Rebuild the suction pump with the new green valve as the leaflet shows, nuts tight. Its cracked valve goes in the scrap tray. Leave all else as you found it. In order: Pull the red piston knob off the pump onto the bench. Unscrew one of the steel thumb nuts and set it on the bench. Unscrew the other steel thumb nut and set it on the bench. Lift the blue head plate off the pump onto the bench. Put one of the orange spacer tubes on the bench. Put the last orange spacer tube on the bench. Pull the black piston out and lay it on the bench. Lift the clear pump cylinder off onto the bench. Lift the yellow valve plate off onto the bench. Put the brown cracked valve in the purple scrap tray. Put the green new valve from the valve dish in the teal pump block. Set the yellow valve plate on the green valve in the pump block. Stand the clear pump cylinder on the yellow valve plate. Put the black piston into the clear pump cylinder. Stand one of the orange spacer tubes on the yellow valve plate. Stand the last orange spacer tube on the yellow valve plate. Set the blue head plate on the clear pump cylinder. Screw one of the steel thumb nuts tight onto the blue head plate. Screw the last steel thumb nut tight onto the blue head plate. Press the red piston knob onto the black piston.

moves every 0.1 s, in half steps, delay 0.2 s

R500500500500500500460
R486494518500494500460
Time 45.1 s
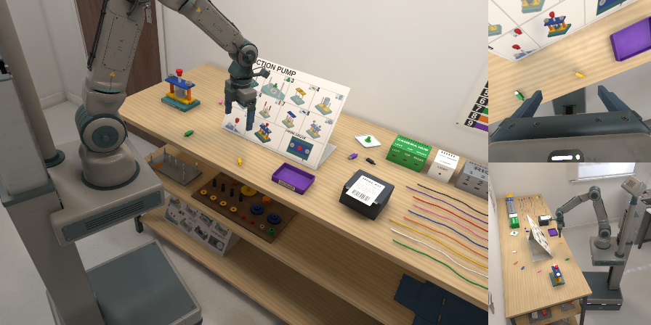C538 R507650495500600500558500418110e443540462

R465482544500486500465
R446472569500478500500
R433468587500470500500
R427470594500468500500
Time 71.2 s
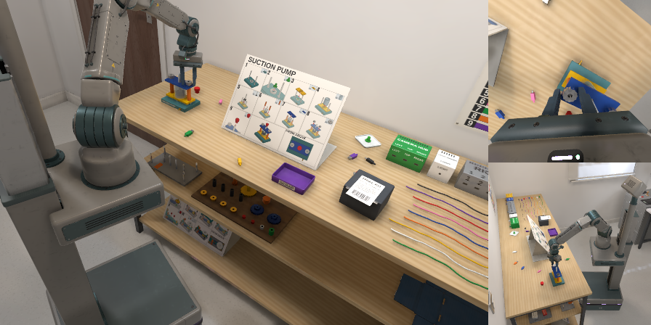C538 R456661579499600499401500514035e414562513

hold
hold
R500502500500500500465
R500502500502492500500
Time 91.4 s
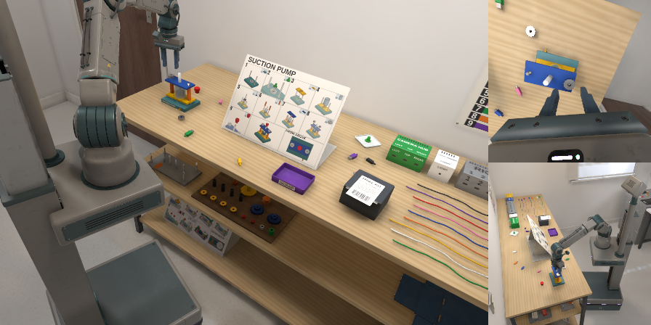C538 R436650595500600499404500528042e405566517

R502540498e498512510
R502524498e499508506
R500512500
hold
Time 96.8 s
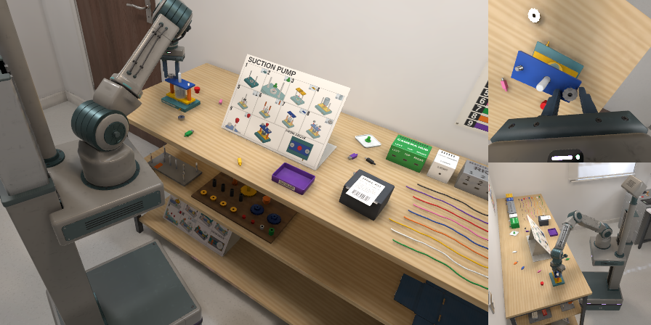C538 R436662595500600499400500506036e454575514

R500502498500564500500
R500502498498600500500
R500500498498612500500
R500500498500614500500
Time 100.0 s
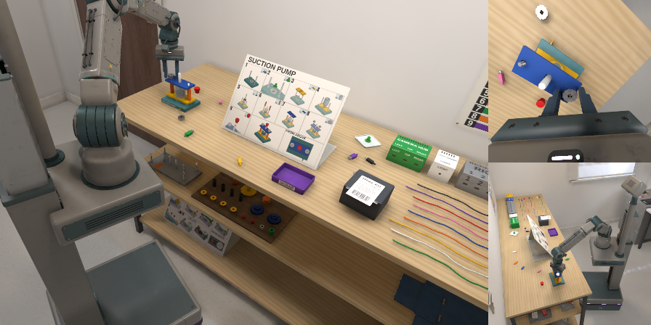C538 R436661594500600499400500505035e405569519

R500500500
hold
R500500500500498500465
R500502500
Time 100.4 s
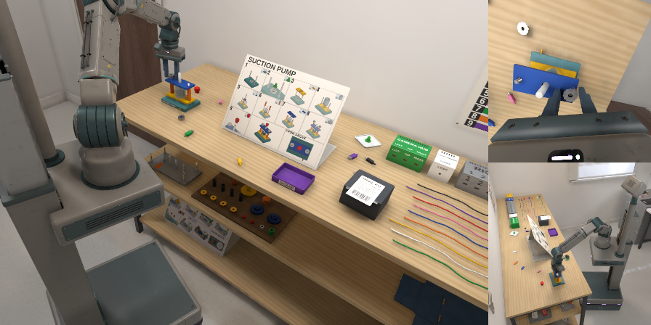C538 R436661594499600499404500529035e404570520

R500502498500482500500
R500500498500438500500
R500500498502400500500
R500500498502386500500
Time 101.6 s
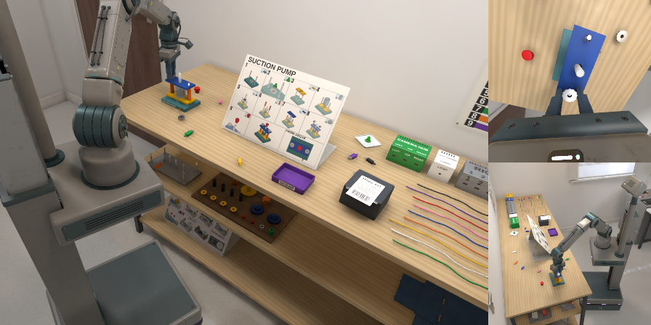C538 R436661594500600499486499401027e417565517

R502500498500386502500
R502500498502384502500
R502500498502384502500
R502500498502384502500
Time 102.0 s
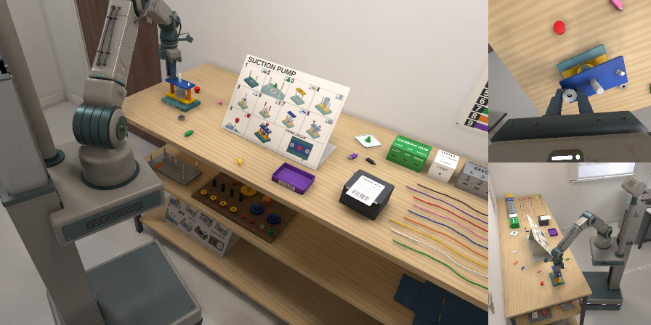C538 R436661594500600499566499425027e424565516

R502500498502384502500
R502502498502384502500
R502502498500386502500
R500502498500386502500
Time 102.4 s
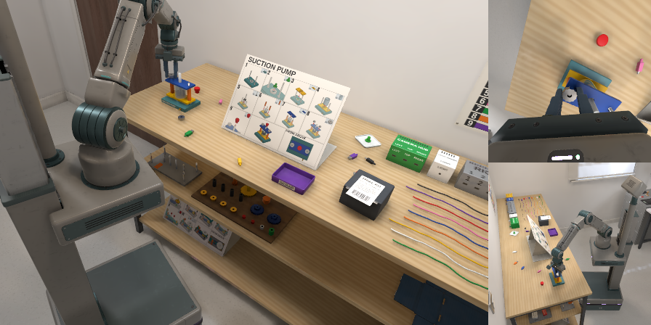C538 R436661594500600499600500502027e431566515

R502502498500384502500
R502502498500384502500
R502502498500384502500
R502502498500384502500
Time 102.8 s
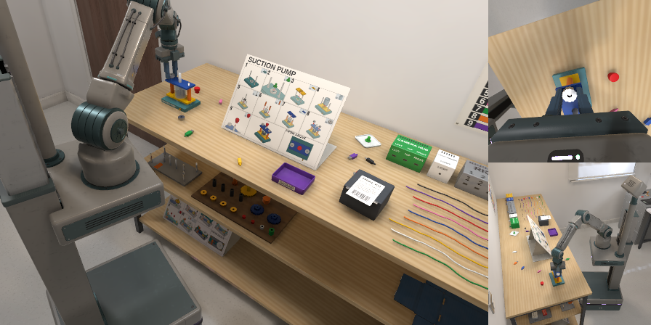C538 R436661594500600499563501577027e437567514

R502502498500386502500
R502502498500386502500
R503502496500384502500
R503502496500384502500
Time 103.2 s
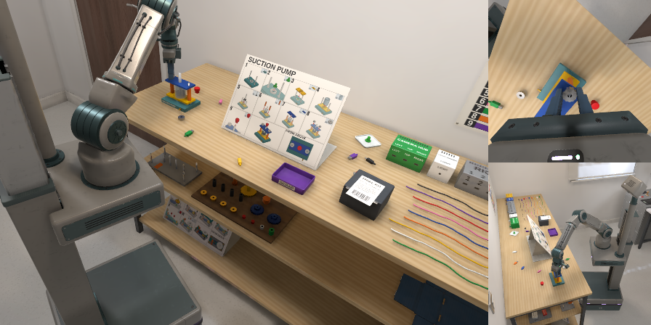C538 R436661594500600499482501598027e444569514

R503504496500384502500
R503504496500384502500
R503504496500402502500
R503504496500448502500
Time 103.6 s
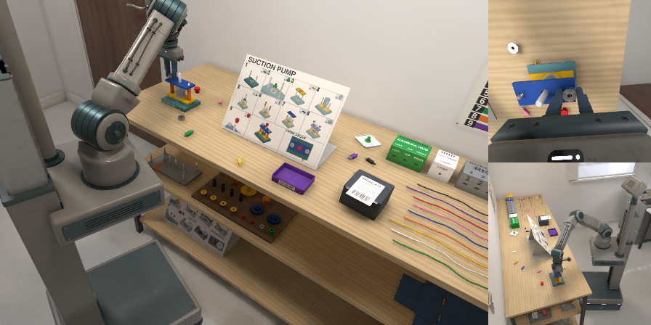C538 R436661594500600499413501550027e451573513

hold
hold
R500500500500500500500
hold
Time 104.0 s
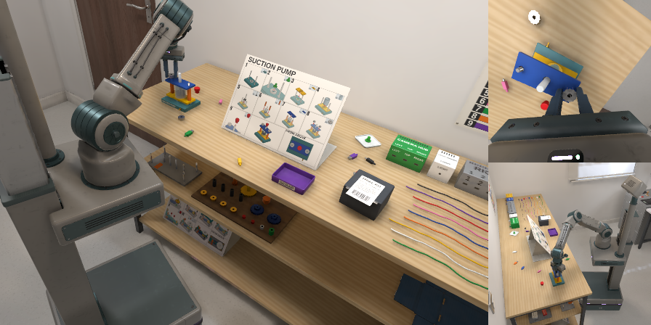C538 R436661594500600499400500507027e454575513

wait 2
R502500498500502500510
R502500498500500500508
R502500498500500500500
hold
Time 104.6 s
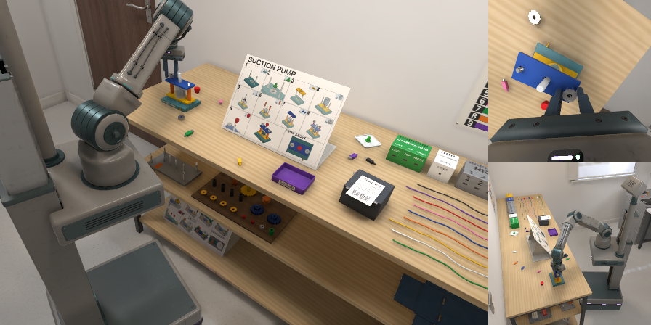C538 R436661594500600499400500507037e454575513

hold
R498500500500530502500
R500502498498578502500
R500502498498606500500
R500500500500614498500
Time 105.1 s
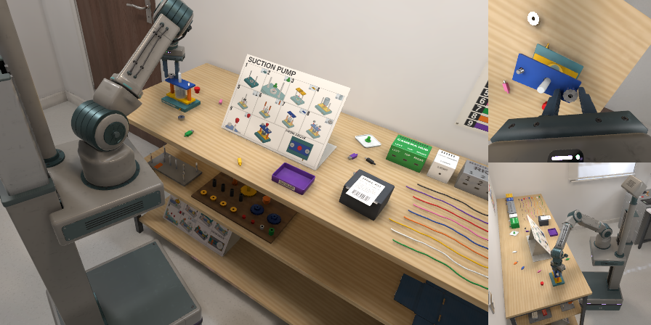C538 R436661594500600499401500515035e454575513

R500498500500616498500
R500498500498616498500
R500500500498616500500
R500500500500616500500
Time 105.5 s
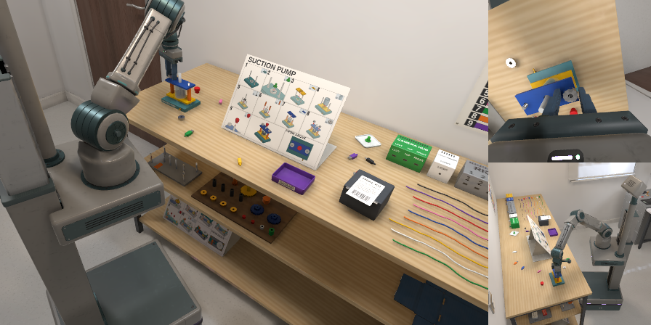C538 R436662594499600499444500583035e448571513

R500498498498616498500
R500498500498614498500
R500500502498614498500
R500500500500616500500
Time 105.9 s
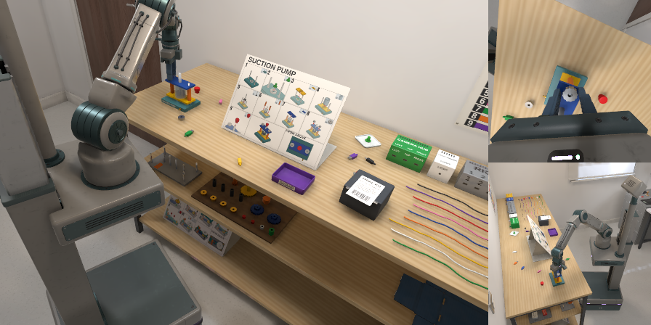C538 R436661594499600499528501596035e441568514

R500500498500616500500
R500498498498616498500
R500498500498614498500
R500500500500614500500
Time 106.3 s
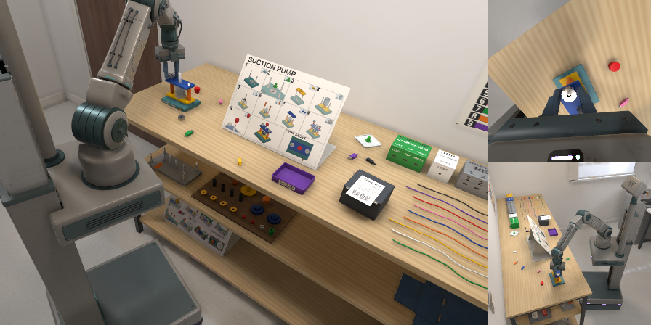C538 R436661594499600499591501541035e434566514

R500500500500616500500
R500500500498616500500
R498500500498616500500
R500500500498616498500
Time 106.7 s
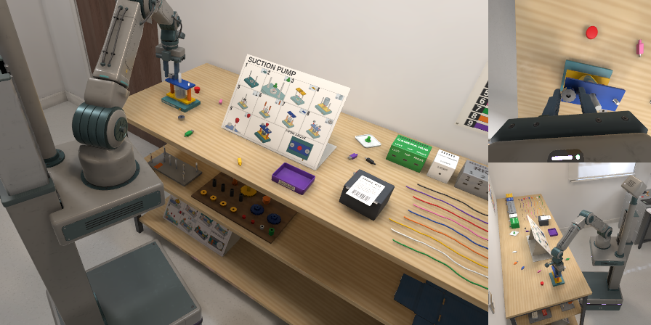C538 R436661594499600499590500457035e427565515

R502498500498614498500
R500500500500614500500
R500500498500616500500
R500498498498616498500
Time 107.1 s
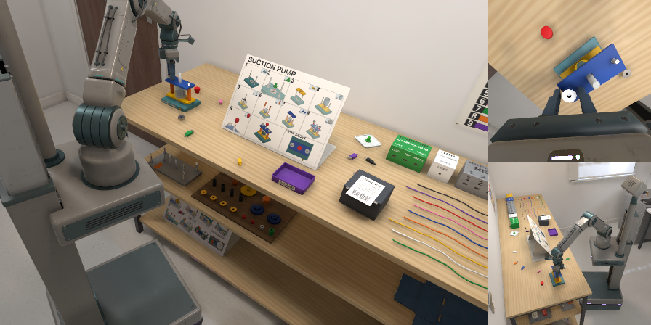C538 R436661594500600498526498403035e420565516

R500500500498616498500
R500500500500614498500
R500498500500614500500
R500498500498616500500
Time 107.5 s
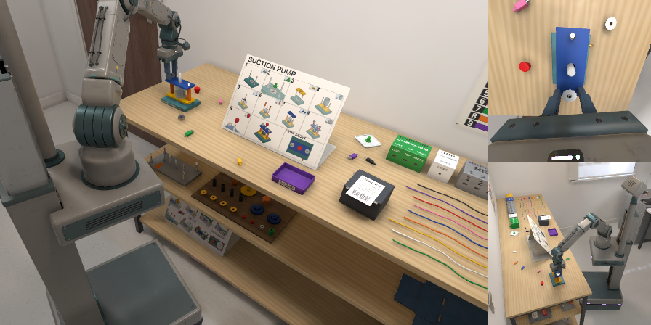C538 R436661594500600499443499418035e413566517

R500500500498616500500
R500502500498614498500
R500500498500584498500e466512506
R500500500500540500500
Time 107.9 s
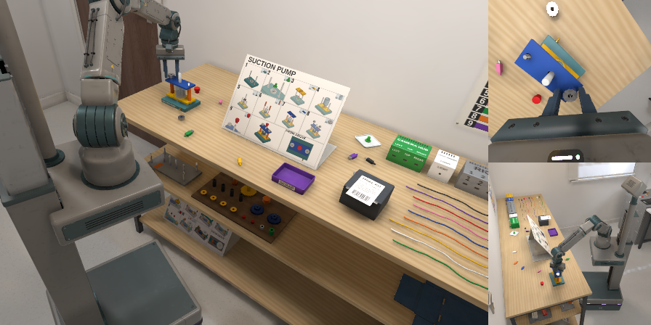C538 R436661594499600499400499490035e407568519

R500500500500510500500
hold
R500498500500498500465
R500500500
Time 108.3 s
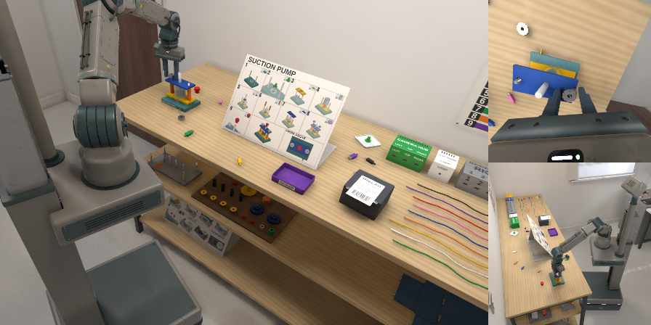C538 R436661594499600499404500529035e403570520

hold
R502502498500470500500
R502500498500424500500
R502500498502394500500
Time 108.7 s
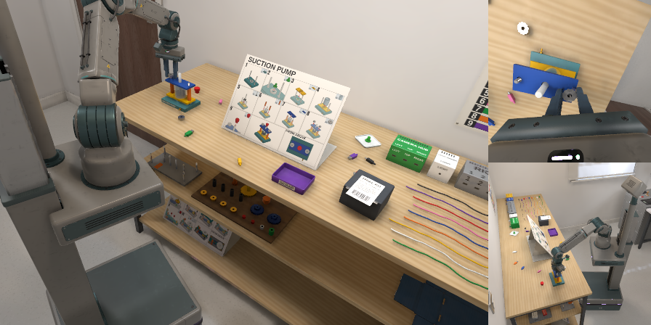C538 R436661594499600499404500528027e403570520

R500500498502384500500
R500500498500384502500
R500500498500384502500
R500500498502384502500
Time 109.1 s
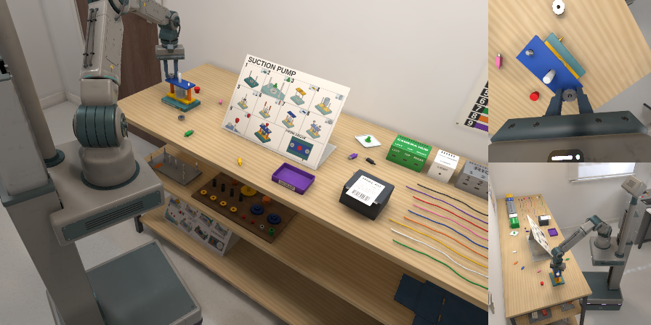C538 R436661594500600499408500461027e408567518

R500500498502384502500
R500502498500384502500
R500502498500384502500
R502502498502384502500
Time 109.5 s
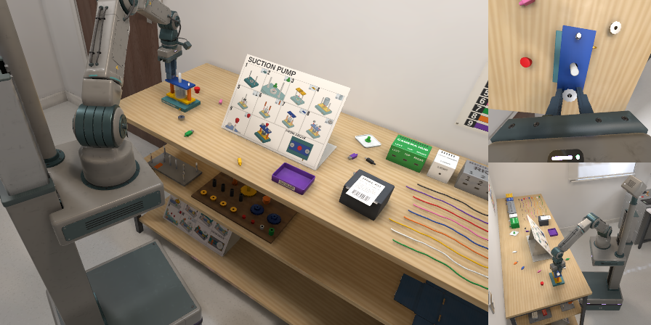C538 R436661594500600499471499404027e415566517

R502502498502384502500
R502502498500384500500
R500502498500384500500
R500502498502386502500
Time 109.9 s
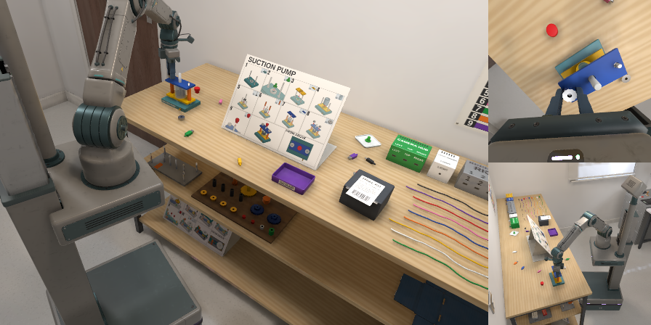C538 R436661594500600499554499416027e422565516

R502502498500386502500
R502502498500384502500
R502502498500384502500
R502502498500384502500
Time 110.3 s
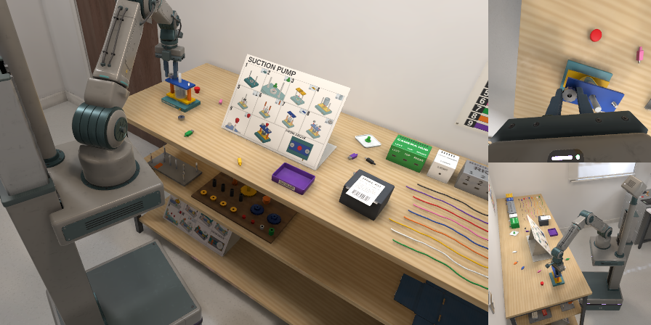C538 R436661594500600499599500486027e429565515

R503502496500384502500
R503502496500384502500
R503502496500384502500
R503502496500386502500
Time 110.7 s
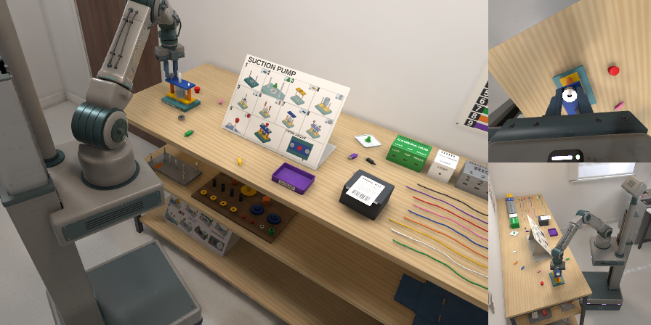C538 R436661594500600499574500567027e436566514

R503504496500386502500
R503504496500384502500
R503504496500384502500
R502504498500384502500
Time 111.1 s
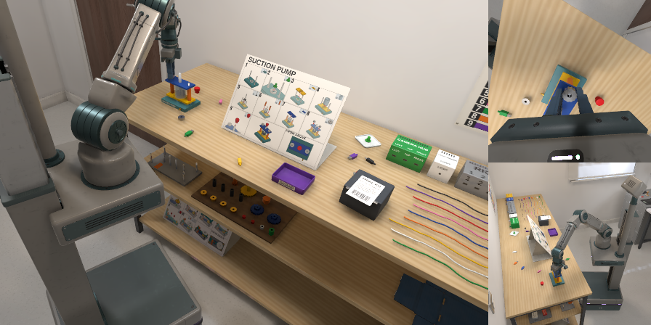C538 R436661594500600499497501600027e443569513

R502504498500384502500
R502504498500386502500
R503504496500386502500
R502504498500414502500
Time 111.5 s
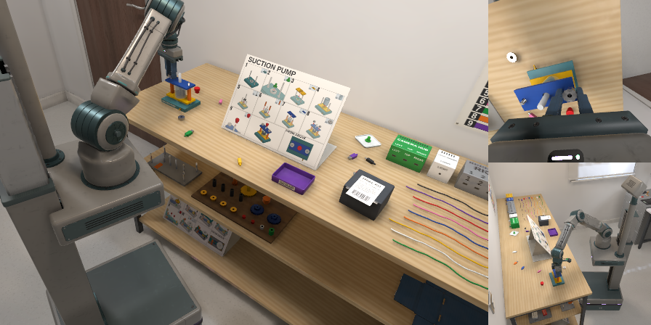C538 R436661594500600499422501562027e449572513

R502504498500460502500
hold
hold
R500500500500500500500
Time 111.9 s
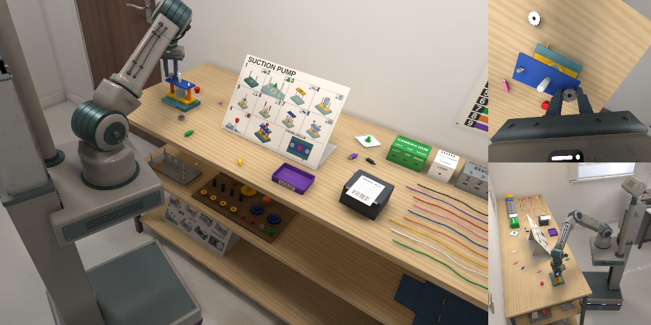C538 R436661594500600499400500507027e454575513

hold
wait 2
R502500500500500500510
R502500500500500500508
hold
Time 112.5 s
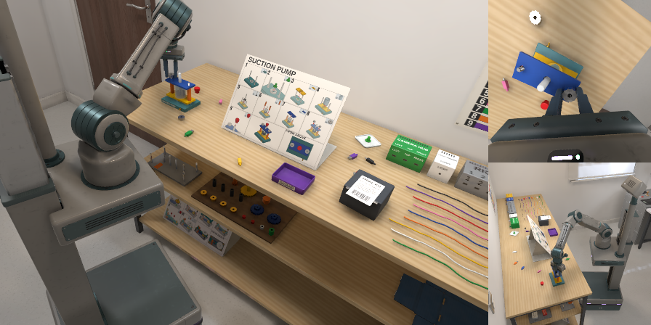C538 R436661594500600499400500506027e454575513

hold
R498500498500506500500
R500502498500546502500
R500502498500590500500
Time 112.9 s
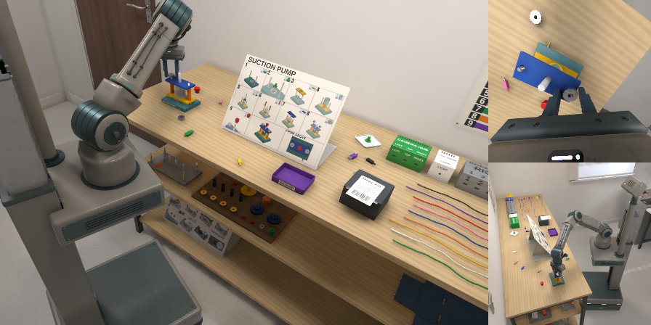C538 R436661594500600499400500507035e454575513

R500502498498610500500
R498500500498614500500
R502500500500616498500
R502498500500616498500
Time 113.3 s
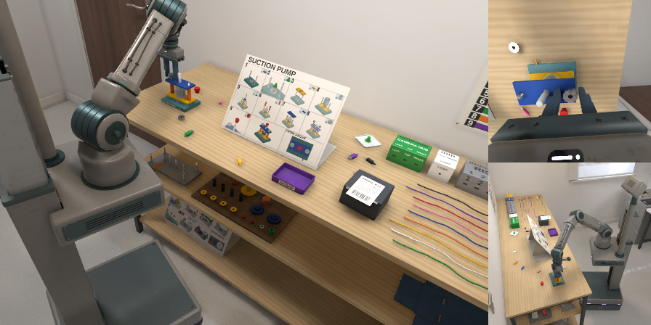C538 R436661594499600498425500566035e450572513

R498498500498616498500
R500498500498616500500
R500500500498616500500
R500500498498616498500
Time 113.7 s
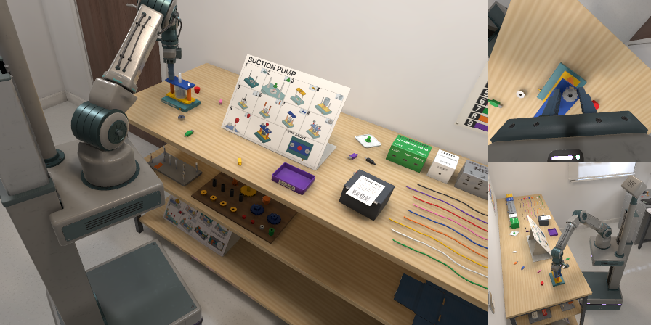C538 R436661594500600499502501600035e443569514

R500498500500614498500
R500498500500614498500
R500500498498616500500
R498500500498616500500
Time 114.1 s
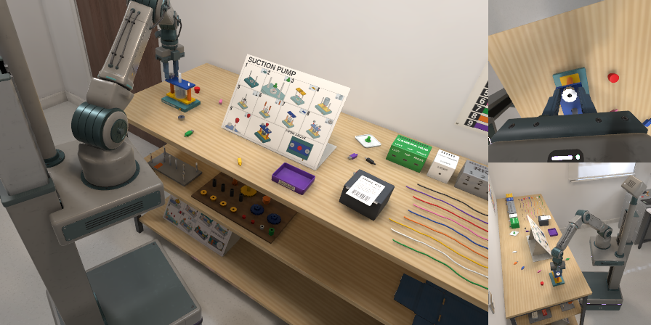C538 R436661594500600499577501563035e436566514

R500500500498616500500
R500498500500614498500
R500498500500614498500
R500500500498616500500
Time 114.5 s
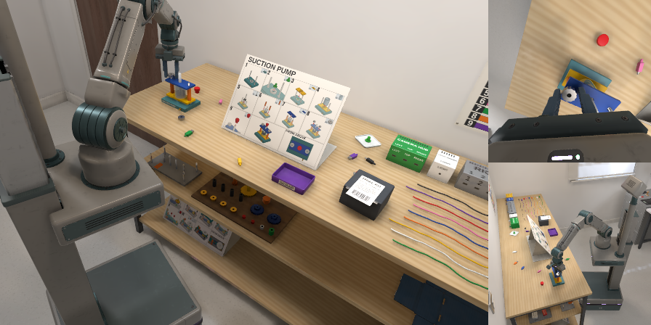C538 R436661594499600499598500482035e429565515

R500500500498616500500
R500500500498616498500
R500498500500614498500
R500500500500614500500
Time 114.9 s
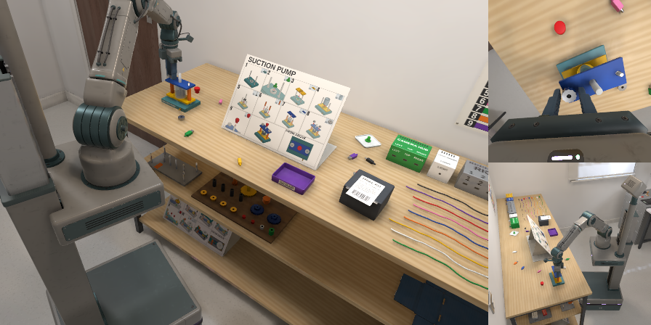C538 R436661594500600498550499413035e423565516

R500500500500616500500
R500500500498616498500
R500500498498616498500
R500500500500616500500
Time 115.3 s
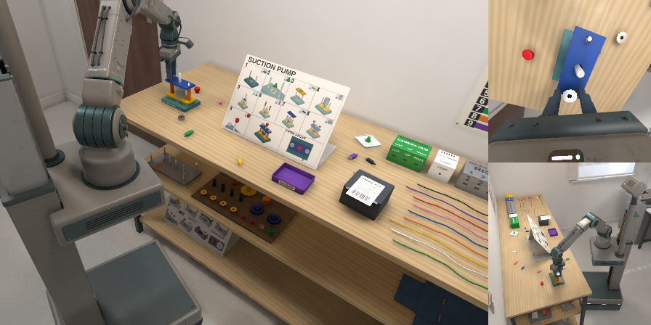C538 R436661594499600499466499406035e416566517

R500498500500614500500
R500498500498614500500
R500500500498616498500
R500500500498610498500
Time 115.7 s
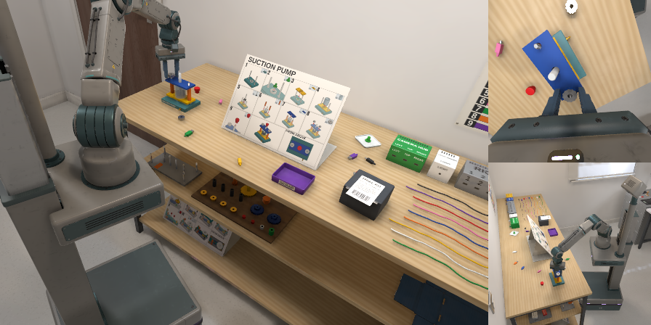C538 R436660594499600499406499465035e410567518

R500500498500572500500
R500500500500528500500
hold
hold
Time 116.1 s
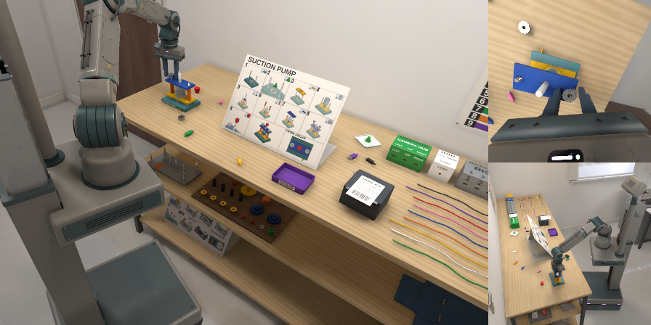C538 R436661594499600499404500528035e404569519

R500502498500498500465
R500502498500492500500
R502500498500452500500
R502500498502408500500
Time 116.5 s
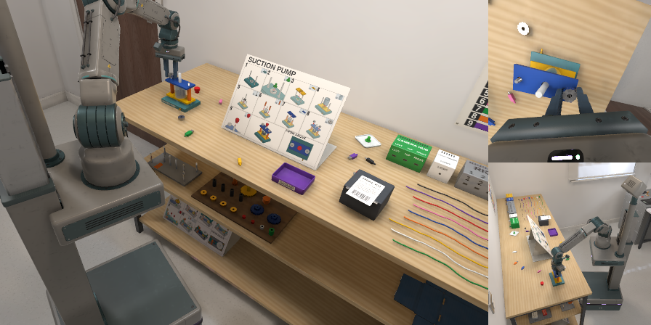C538 R436661594500600499404500528026e404569519

R500500498502388500500
R500500500500384502500
R500500498500384502500
R500500498502384502500
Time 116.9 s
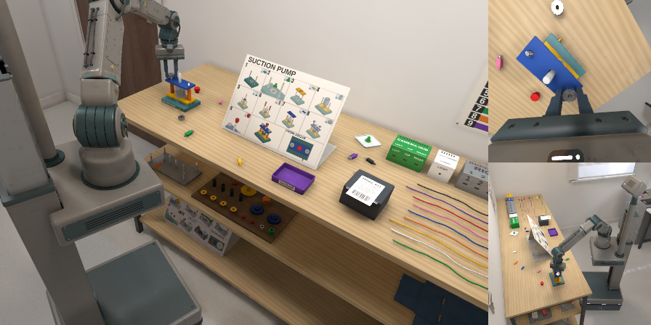C538 R436661594500600499407500462026e408567518

R500500498500384502500
R500500498500384502500
R500500498500386502500
R500500498500386502500
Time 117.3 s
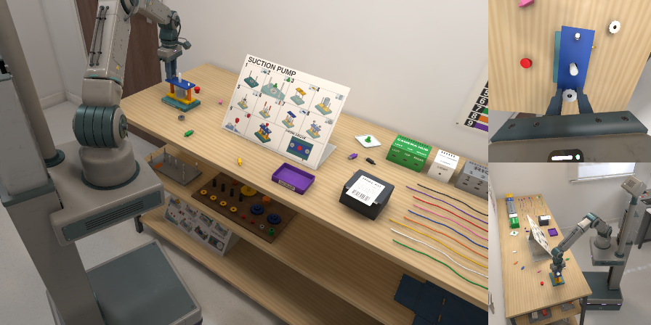C538 R436661594500600499469499405026e415566517

R500500498500384502500
R500500498500384502500
R500500498500384502500
R500500498500384502500
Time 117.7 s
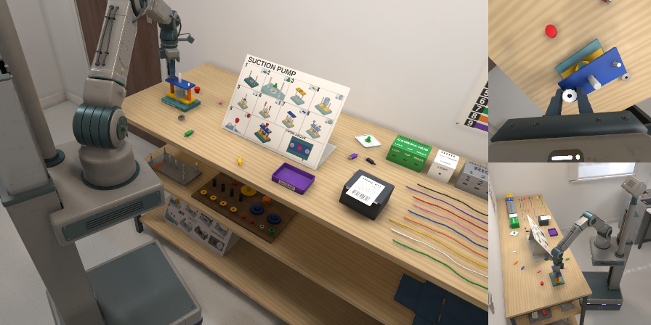C538 R436661594500600499552499415026e422565516

R500500498502384502500
R500500498502384502500
R500502498502386502500
R500502498500386502500
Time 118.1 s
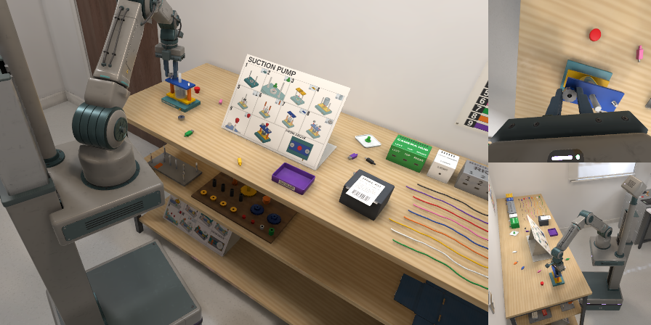C538 R436661594500600499599500485026e429565515

R503502496500384502500
R503502496500384502500
R503502496500384502500
R502502498500384502500
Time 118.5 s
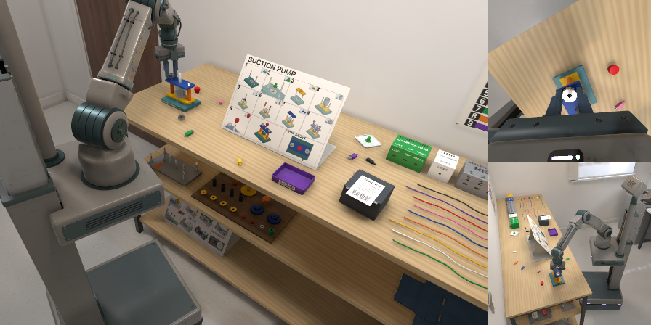C538 R436661594500600499576500565026e435566514

R502502498500384502500
R502502498500386502500
R502502498500386502500
R502500498500384502500
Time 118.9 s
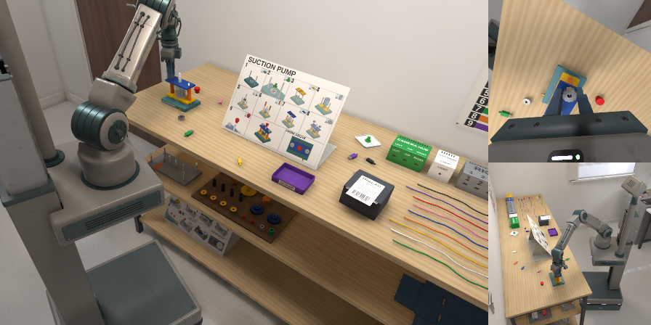C538 R436661594500600499499501600026e442568514

R502500498500384502500
R502500498500384502500
R502498498502384502500
R502498498502394500500
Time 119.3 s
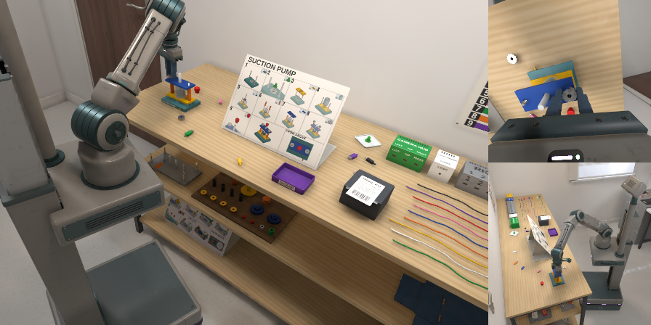C538 R436661594500600499423501564026e449572513

R502498498500434500500
R502500498500476500500
hold
hold
